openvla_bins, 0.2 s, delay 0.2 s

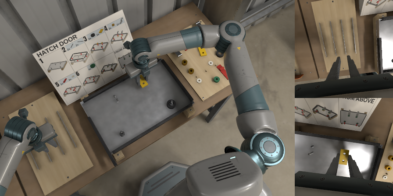R -25 -81 1198, 0 37 93, 85 -49 20, 31. L -385 192 1035, 0 37 93, 84 -50 20, 26. Base. Camera 1169, 0 -37 -93

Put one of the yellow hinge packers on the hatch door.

128 129 130 128 128 128 0 128 128 128 128 128 128 51 128 128 128
